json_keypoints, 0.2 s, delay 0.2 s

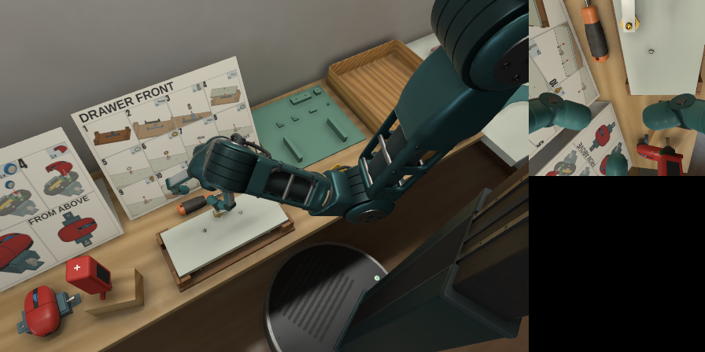R 402 161 206, 36 19 -91, -43 90 2, 46, tips 0 -31 137, 27 16 136, -27 16 137. Base. Camera 103 384 831, 28 -45 -85, -82 -57 3
{"arm": {"points": [359.2, 137.7, 315.5, 416.3, 130.8, 205.2, 388.2, 190.4, 206.6], "thumb": [0.0, -31.3, 136.5], "index": [27.1, 15.6, 136.2], "middle": [-27.1, 15.7, 136.6]}, "base": [0.0, 0.0, 0.000]}

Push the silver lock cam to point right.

{"arm": {"points": [383.6, 108.4, 232.2, 399.5, 78.6, 112.4, 380.1, 141.8, 112.3], "thumb": [0.0, -31.1, 136.4], "index": [27.4, 15.5, 136.0], "middle": [-27.3, 15.8, 135.9]}, "base": [0.1, 0.0, 0.000]}
